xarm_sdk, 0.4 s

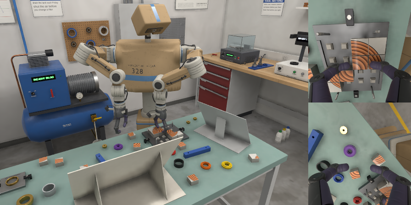R 372 -133 97, 0 1 -100, -96 26 1, 47, tips 0 -32 131, 0 32 131. L 281 80 38, 0 0 -100, -86 -51 0, 45, tips 0 31 130, 0 -30 131. Base. Camera 1393 86 728, -91 -3 -41, -3 100 -1
right.set_servo_cartesian([372.1, -132.9, 96.5, 179.7, 0.2, -105.4])
right.set_gripper_position(317)
right.move_thumb(0.0, -32.2, 130.6)
right.move_index(0.0, 31.5, 131.0)
left.set_servo_cartesian([281.2, 80.0, 38.4, -180.0, 0.1, -59.3])
left.set_gripper_position(301)
left.move_thumb(0.0, 31.5, 130.4)
left.move_index(0.0, -29.7, 131.3)
base.move(0.0, 0.0, 0.0)

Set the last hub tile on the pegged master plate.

right.set_servo_cartesian([372.2, -132.8, 96.5, 179.7, 0.2, -105.4])
right.move_thumb(0.0, -32.4, 130.6)
right.move_index(0.0, 31.6, 131.0)
left.set_servo_cartesian([288.6, 80.5, 72.1, -180.0, 0.1, -56.3])
left.set_gripper_position(319)
left.move_thumb(0.0, 32.4, 130.4)
left.move_index(0.0, -31.7, 131.2)
base.move(0.1, 0.0, 0.0)
